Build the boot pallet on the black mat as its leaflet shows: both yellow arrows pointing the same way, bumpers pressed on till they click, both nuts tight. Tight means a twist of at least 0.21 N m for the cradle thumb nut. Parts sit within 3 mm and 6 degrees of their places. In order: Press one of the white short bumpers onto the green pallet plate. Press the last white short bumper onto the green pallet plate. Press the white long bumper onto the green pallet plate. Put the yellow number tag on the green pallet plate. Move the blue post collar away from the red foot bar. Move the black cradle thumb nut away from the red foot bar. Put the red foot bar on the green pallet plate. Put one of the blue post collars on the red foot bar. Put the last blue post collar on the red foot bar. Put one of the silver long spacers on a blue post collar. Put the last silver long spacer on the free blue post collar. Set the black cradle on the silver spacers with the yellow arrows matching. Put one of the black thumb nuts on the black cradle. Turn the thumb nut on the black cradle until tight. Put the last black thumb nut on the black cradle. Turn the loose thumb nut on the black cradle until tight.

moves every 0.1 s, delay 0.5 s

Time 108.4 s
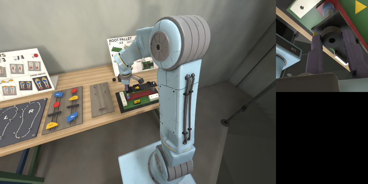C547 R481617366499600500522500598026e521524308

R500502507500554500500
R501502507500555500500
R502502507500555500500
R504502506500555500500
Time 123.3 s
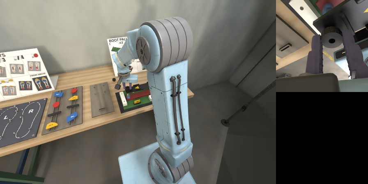C547 R479618370499600500599501484026e512525308

R507501500500556500500
R507501499500556500500
R506501498500555500500
R505501497500555500500
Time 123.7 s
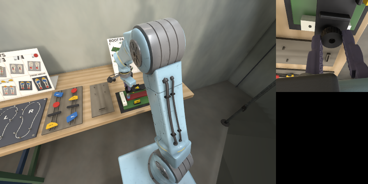C547 R480618372499600501554501416026e509526307

R504501496500554500500
R503501496500544500500
R502501498500522500500
R501501499500506500500
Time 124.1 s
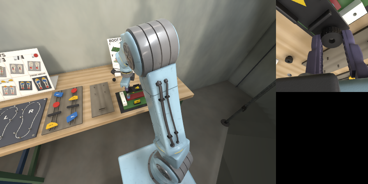C547 R483618372499600501473500404026e506526305

R500501500
R500501500500500500500
hold
hold
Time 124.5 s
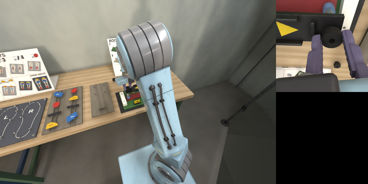C547 R485618371500600500414500449026e502526302

R500501500500499500514
R500501500500499500509
hold
hold
R499500501500490500500
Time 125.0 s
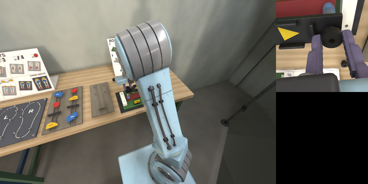C547 R485618371500600500411500454026e502526302

R499499504500468500500
R498498507500452500500
R496498506500446500500
R493499504500445500500
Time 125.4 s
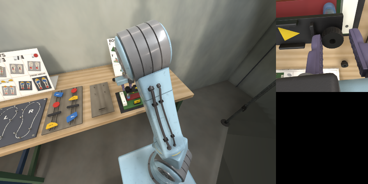C547 R485618371500600500411500454035e502526302

R492500502500444500500
R492500501500444500500
R492500499500443500500
R493501497499443500500
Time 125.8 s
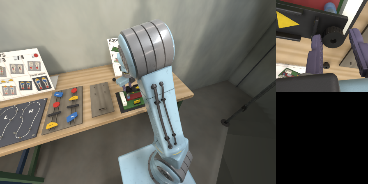C547 R485618372500600501437500422035e504526304

R494501495500444499500
R495500494500444500500
R496500493500444500500
R497500494500445500500
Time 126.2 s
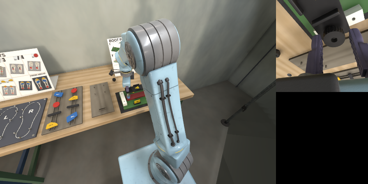C547 R481618373499600501516501401035e507526307

R498500493500445500500
R501500492500446500500
R502500492500447500500
R503500493500447500500
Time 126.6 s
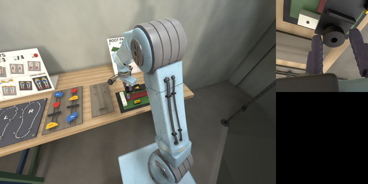C547 R479618371499600501585501447035e510525308

R505500495500449500500
R506501495500448500500
R506500496500448500500
R506500498500448500500
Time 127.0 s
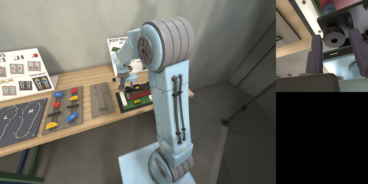C547 R478618368499600500597501526035e514525308

R507500499500449500500
R507500501500449500500
R507500502500451500500
R507500503500451500500
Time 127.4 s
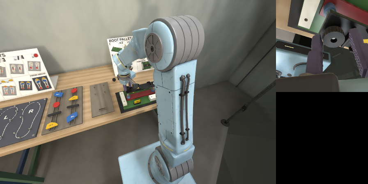C547 R480618366499600500549500587035e518524307

R506500504500450500500
R503500505500450500500
R501501507500450500465
R501501505500462500500
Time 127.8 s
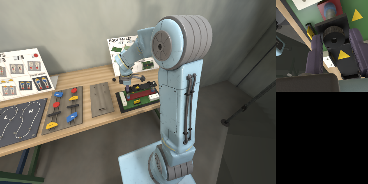C547 R483618365499600500474500597035e522523308

R500500503500483500500
hold
R500500500
hold
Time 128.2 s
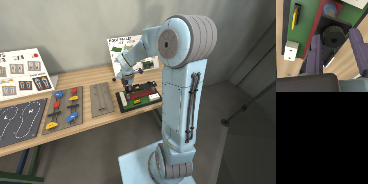C547 R485618367500600500415500553035e525524310

hold
R499500499500513500500
R498500497500534500500
R497501496500548500500
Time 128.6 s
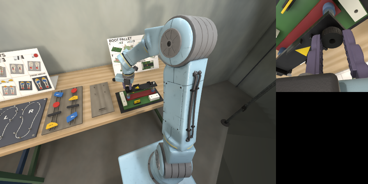C547 R485618368500600501402500521027e527525312

R496501496500552500500
R495501497500552500500
R495501498500552500500
R494501499500551500500
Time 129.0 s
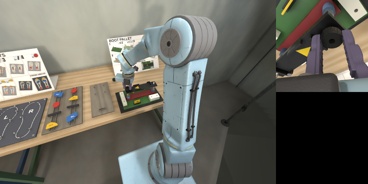C547 R485618368500600500404500529026e526524312

R494501500501552500500
R494501501501553500500
R495501502501552500500
R495500503501552500500
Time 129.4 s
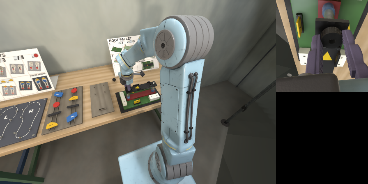C547 R484618366500600500450500586026e523524309

R496500504500551500500
R497500505500551500500
R498500506500552500500
R499500506500554500500
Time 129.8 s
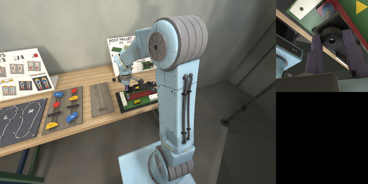C547 R481618366499600500525500597026e519524308

R500500506500554500500
R501500506500555499500
R502500506500554500500
R504500505500553500500
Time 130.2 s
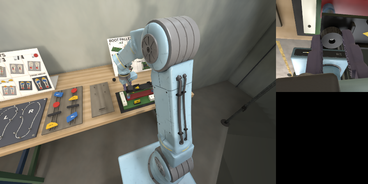C547 R479618367499600500585501552026e516524308

R505500505500555500500
R506500503500556500500
R506500502500557500500
R507500501500557500500
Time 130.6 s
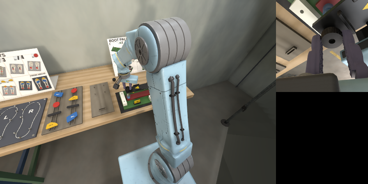C547 R479618370499600500596501473026e512525308

R507500500500556500500
R506500498500556500500
R506500497500556500500
R505500496500555500500
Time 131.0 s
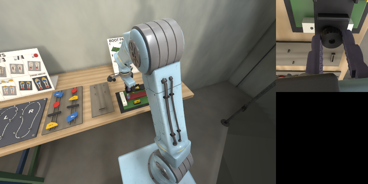C547 R481618372499600501546501411026e508526307

R504500496500552500500
R502500497500533500500
R501500499500513500500
hold
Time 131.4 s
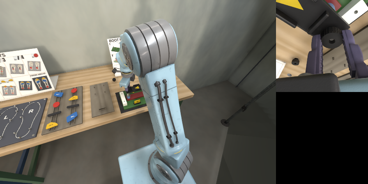C547 R483618372499600501464500407026e505526305

R500500500
R500500500500500500514
R500500500500500500509
hold
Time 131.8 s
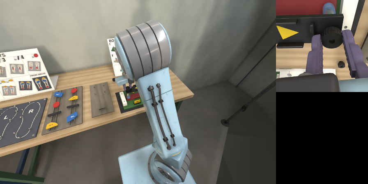C547 R485619371500600501412500452026e502526302

hold
R500500500500497500500
R499499503500480500500
R498498506500460500500
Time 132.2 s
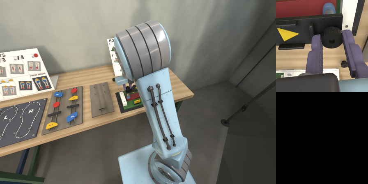C547 R485619371500600501411500454027e502526302

R497499506500449500500
R495500504500445500500
R493500503500444500500
R492500502500445500500
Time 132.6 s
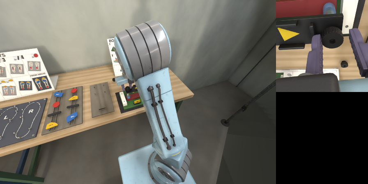C547 R485619371500600501412500453035e502526302

R493500500500445500500
R493500498500445500500
R493500497500445499500
R494500495500445499500
